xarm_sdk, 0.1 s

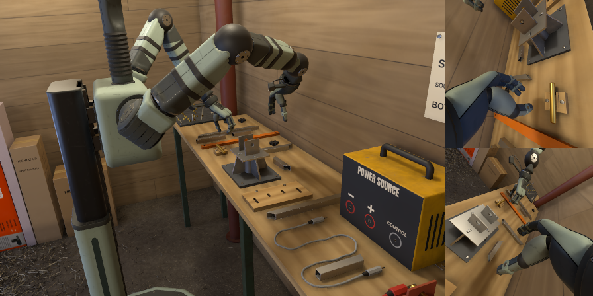R 532 -66 226, 2 0 -100, 0 100 0, 78, tips 12 -6 104, 20 84 105, 5 85 105, -8 34 55. L 438 229 99, 8 7 -99, -70 71 0, 28, tips 13 -19 105, 20 -59 105, 5 -59 105, -8 -34 56. Base. Camera -7 -1084 572, 29 88 -37, 94 -33 -6
right.set_servo_cartesian([532.1, -66.2, 226.2, -179.9, 1.3, -179.8])
right.set_gripper_position(821)
right.move_thumb(12.3, -6.0, 104.4)
right.move_index(19.6, 84.0, 105.3)
right.move_middle(5.5, 84.9, 105.2)
right.move_ring(-8.3, 33.7, 55.3)
left.set_servo_cartesian([438.3, 228.7, 99.1, -179.9, 6.0, -135.4])
left.set_gripper_position(297)
left.move_thumb(12.9, -18.7, 104.6)
left.move_index(19.9, -59.5, 105.0)
left.move_middle(5.4, -59.4, 105.1)
left.move_ring(-8.3, -33.7, 56.0)
base.move(0.0, 0.0, 0.0)

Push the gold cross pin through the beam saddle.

right.set_servo_cartesian([537.9, -70.7, 230.6, -180.0, 0.0, -180.1])
right.set_gripper_position(815)
right.move_thumb(12.4, -6.1, 104.4)
right.move_index(19.6, 84.5, 105.4)
right.move_middle(4.9, 84.8, 105.2)
right.move_ring(-8.3, 33.8, 55.5)
left.set_servo_cartesian([432.5, 235.6, 95.5, -179.8, 7.4, -126.9])
left.move_thumb(12.8, -19.6, 103.9)
left.move_index(19.9, -59.5, 105.5)
left.move_middle(5.4, -59.7, 105.2)
left.move_ring(-8.4, -33.6, 56.1)
base.move(-0.1, -0.2, 0.0)
